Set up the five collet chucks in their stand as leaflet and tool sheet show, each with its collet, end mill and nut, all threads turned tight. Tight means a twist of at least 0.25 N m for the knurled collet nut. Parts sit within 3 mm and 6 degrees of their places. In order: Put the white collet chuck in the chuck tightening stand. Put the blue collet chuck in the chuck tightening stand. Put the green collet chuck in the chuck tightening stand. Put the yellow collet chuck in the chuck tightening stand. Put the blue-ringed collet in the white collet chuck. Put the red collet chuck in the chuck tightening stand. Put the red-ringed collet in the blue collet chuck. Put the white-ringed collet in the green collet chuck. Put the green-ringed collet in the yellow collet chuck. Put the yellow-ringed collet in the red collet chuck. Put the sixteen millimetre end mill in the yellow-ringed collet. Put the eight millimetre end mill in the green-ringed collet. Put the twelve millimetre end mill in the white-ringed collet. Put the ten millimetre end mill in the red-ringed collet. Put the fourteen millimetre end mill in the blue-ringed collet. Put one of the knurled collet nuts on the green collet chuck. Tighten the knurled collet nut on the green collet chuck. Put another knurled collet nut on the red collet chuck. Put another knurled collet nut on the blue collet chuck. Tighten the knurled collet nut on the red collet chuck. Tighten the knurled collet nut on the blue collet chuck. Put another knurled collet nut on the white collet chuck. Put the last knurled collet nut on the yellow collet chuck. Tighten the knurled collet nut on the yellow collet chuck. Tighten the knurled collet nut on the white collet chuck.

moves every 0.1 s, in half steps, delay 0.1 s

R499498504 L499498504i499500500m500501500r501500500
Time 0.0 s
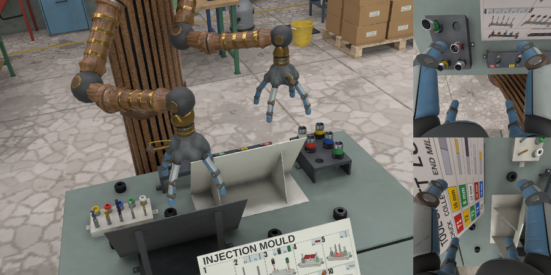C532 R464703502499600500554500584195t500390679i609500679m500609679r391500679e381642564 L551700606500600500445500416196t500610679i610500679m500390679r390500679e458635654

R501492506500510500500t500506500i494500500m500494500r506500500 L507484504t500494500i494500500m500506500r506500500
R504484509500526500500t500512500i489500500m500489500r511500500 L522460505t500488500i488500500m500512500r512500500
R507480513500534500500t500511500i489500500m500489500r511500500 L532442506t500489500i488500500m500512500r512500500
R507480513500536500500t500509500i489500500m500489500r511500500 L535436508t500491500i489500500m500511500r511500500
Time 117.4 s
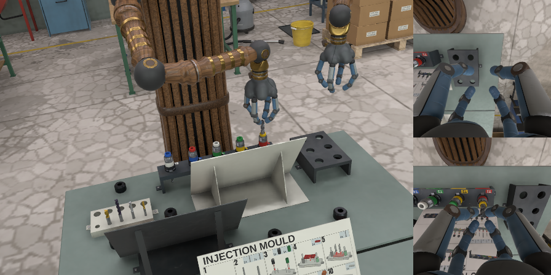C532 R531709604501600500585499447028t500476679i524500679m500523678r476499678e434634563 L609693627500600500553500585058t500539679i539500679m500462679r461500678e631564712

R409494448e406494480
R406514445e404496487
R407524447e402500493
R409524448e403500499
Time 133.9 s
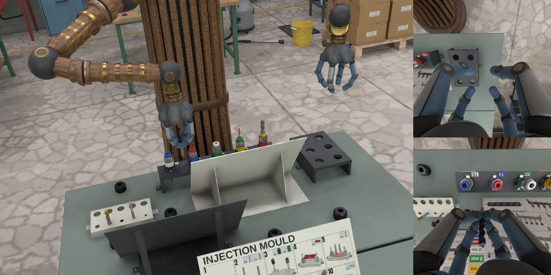C532 R453709571500600500585500447006t500487677i513500678m500513677r487500678e348620571 L609693627500600500553500585058t500539679i539500679m500462679r461500678e631565712

R588476563e595520460
R586478563e600522465
R583478562e600522471
R567482554e585516479
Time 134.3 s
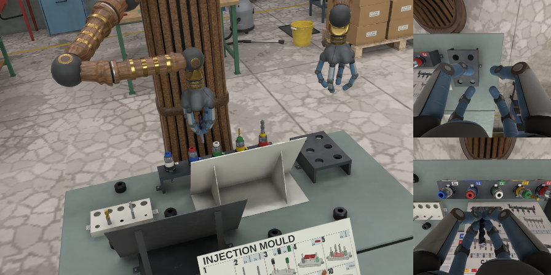C532 R473704585500600499585500447006t500487677i513500678m500513677r487500678e369625562 L609693627500600500553500585058t500539679i539500679m500462679r461500678e631565712

R549486539e565510486
R529490524e539506492
R514494513
hold
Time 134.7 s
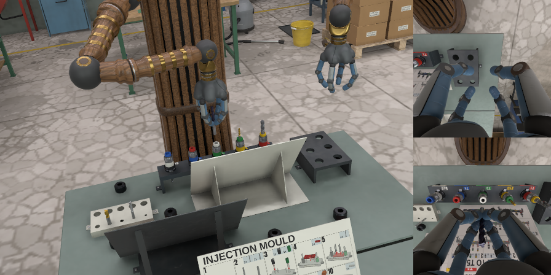C532 R483702592500600499585500447006t500487677i513500678m500513677r487500678e384627559 L609693627500600500553500585058t500539679i539500679m500462679r461500678e631564712

R499498502
hold
hold
R497520505
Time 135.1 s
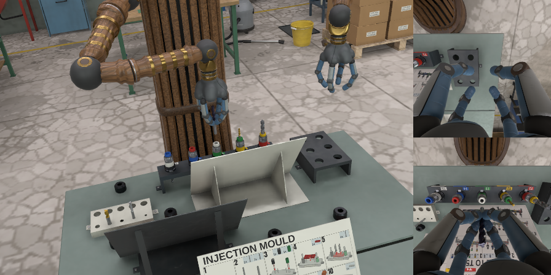C532 R483702592500600500585500447006t500487677i513500678m500513677r487500678e385627559 L609693627500600500553500585058t500539679i539500679m500462679r461500678e631565712

R496542507
R494548508
R496542507
R497530505i481500488m500483490r518499489
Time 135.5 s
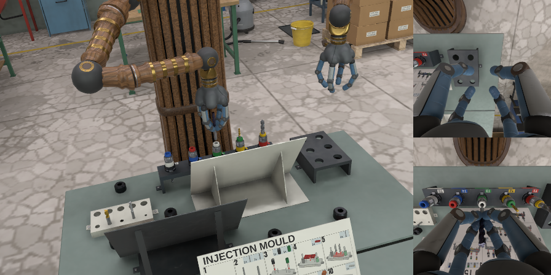C532 R483710593500600500585500447006t500487677i513500678m500513677r487500678e384632560 L609693627500600500553500585058t500539679i539500679m500462679r461500678e631565712

R497520505
R496514501e502500500
R497512503
hold
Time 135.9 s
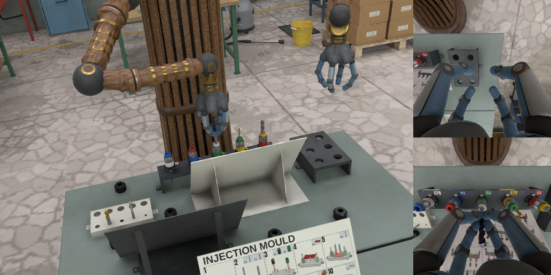C532 R483715593500600500585500447006t500487677i513500678m500513677r487500678e384634561 L609693627500600500553500585058t500539679i539500679m500462679r461500678e631565712

R498500500
R498498500
hold
R499500502
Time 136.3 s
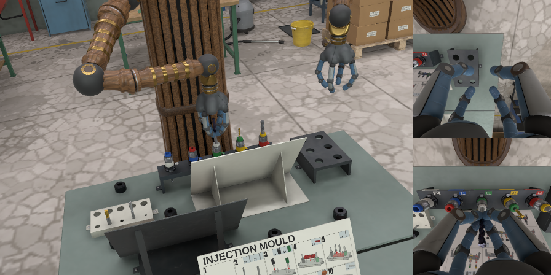C532 R483716594500600500585500447006t500487677i513500678m500513677r487500678e384634561 L609693627500600500553500585058t500539679i539500679m500462679r461500678e631565712

R499512502
R497526503
R496532501
R498532500
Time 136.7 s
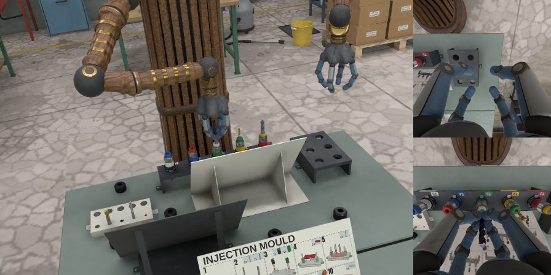C532 R483720594500600500585500447006t500487677i513500678m500513677r487500678e385636562 L609693627500600500553500585058t500539679i539500679m500462679r461500678e631565712

R499528502
R499524502t500508495i485500491m500487493r514500492
R497514503t500503499i495500498m500496498r505500498
Rt500499500i501500500m500501500r499500500
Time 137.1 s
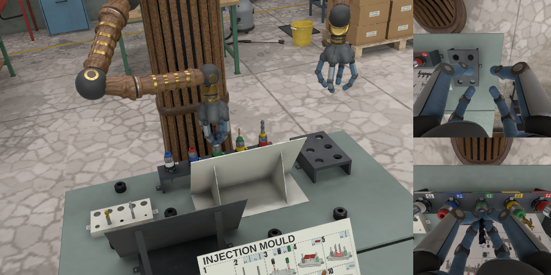C532 R483725594500600500585500447007t500487678i513500678m500513678r487500678e385639563 L609693627500600500553500585058t500539679i539500679m500462679r461500678e631565712

Rt500499500i501500500m500501500r498500500
R498500500t500498500i502500500m500502500r498500500
R498472500t500498500i502500500m500502500r497500501e502484493
R496440501t500494500i506500500m500506500r493500501e502466485
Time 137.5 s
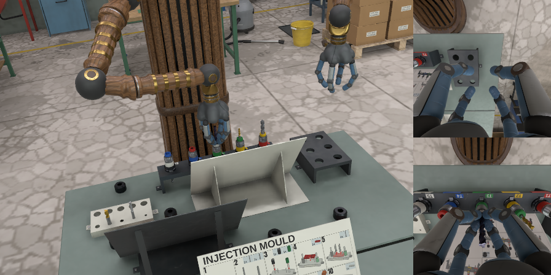C532 R483725594500600500585500447011t500484678i515500679m500515678r485500678e385639563 L609693627500600500553500585058t500539679i539500679m500462679r461500678e631565712

R497414503t500492500i509500500m500508500r491500500
R494402501m500507501
R481406488t500496501m500505501r495500501
R463426474t500499501i501500501m500502501r499500501
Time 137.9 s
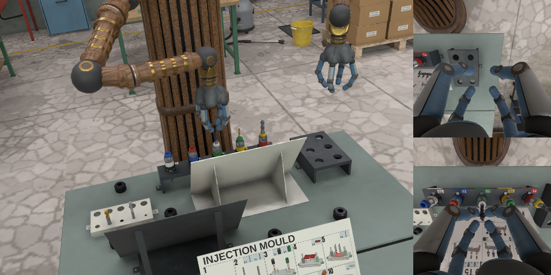C532 R483706593501600499585499447026t500477678i523500678m500523678r477500678e384631560 L609693627500600500553500585058t500539679i539500679m500462679r461500678e631565712

R440466457e433460504
R423504445
R417526440
R419532440
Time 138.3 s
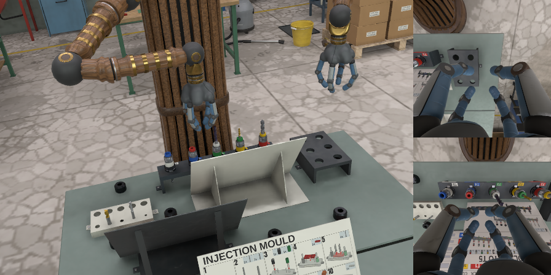C532 R469701583500600500585500447028t500476679i524500679m500524679r476500679e370624562 L609693627500600500553500585058t500539679i539500679m500462679r461500678e631565712

R422534441
R422534441e428486534
R422536443e434486535
R422536441e439488536
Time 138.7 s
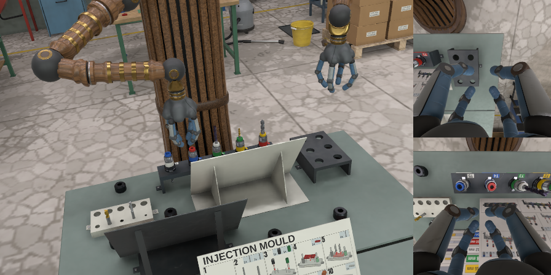C532 R452709570500600500585500447028t500476679i523500679m500524679r476500679e351622570 L609693627500600500553500585058t500539679i539500679m500462679r461500678e631565712

R422534441e447488534
R420534442
R420536442
R422536441
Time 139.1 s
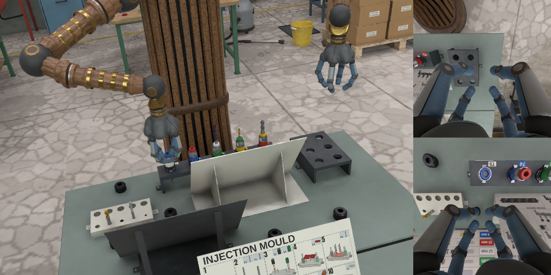C532 R435717557500600500585500447028t500476679i523500679m500524679r476500679e338619578 L609693627500600500553500585058t500539679i539500679m500462679r461500678e631565712

R422534441e467494527
R422534441e473494523
R422536441e477500522
R422536443e482502519
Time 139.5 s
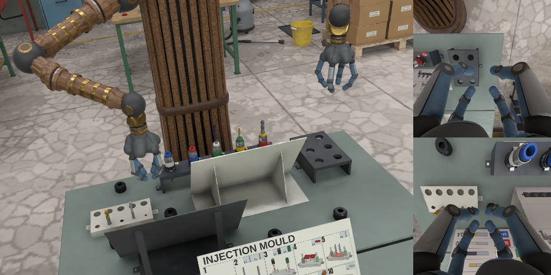C532 R419725543500600501585500447028t500476679i523500679m500524679r476500679e330619585 L609693627500600500553500585058t500539679i539500679m500462679r461500678e631565712

R427534448e485504516
R437532454e492506510
R455528468
R473520482
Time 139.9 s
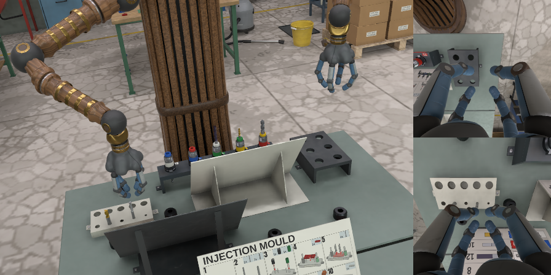C532 R404733532500600501585500447028t500476679i523500679m500524679r476500679e327619588 L609693627500600500553500585058t500539679i539500679m500462679r461500678e631565712

R486512493
R493506498
hold
hold
